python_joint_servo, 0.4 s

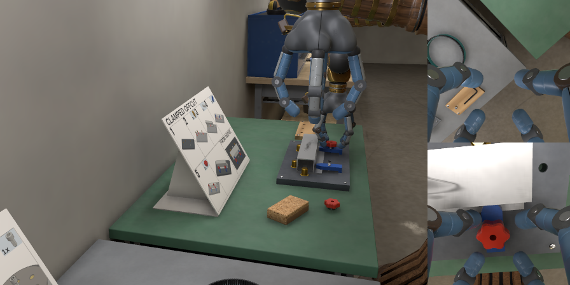R joints 30 87 -113 135 71 -77 -114, 409 -42 885, 0 0 -100, -76 -65 0, 64, tips 0 -43 180, 41 0 179, 0 41 179, -41 0 179. L joints 0 98 77 107 -101 -99 -18, 439 679 1184, 0 0 -100, 0 -100 0, 60, tips 0 40 179, 40 0 179, 0 -40 179, -39 0 179. Torso joints 342. Base. Camera 395 1501 1397, 27 -91 -33, -96 -28 -1
right.servo_j([0.532, 1.515, -1.966, 2.348, 1.247, -1.336, -1.986])
right.gripper.move(0.064)
right.move_thumb(0.000, -0.043, 0.180)
right.move_index(0.041, 0.000, 0.179)
right.move_middle(0.000, 0.041, 0.179)
right.move_ring(-0.041, 0.000, 0.179)
left.servo_j([-0.003, 1.715, 1.352, 1.862, -1.768, -1.736, -0.320])
left.gripper.move(0.060)
left.move_thumb(0.000, 0.040, 0.179)
left.move_index(0.040, 0.000, 0.179)
left.move_middle(0.000, -0.040, 0.179)
left.move_ring(-0.039, 0.000, 0.179)
torso.move(0.342)
base.move(0.000, 0.000, 0.000)

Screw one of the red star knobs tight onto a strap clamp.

right.servo_j([0.516, 1.511, -1.962, 2.348, 1.245, -1.342, -1.969])
right.gripper.move(0.062)
right.move_thumb(0.000, -0.040, 0.179)
right.move_ring(-0.042, 0.000, 0.179)
left.move_ring(-0.040, 0.000, 0.179)
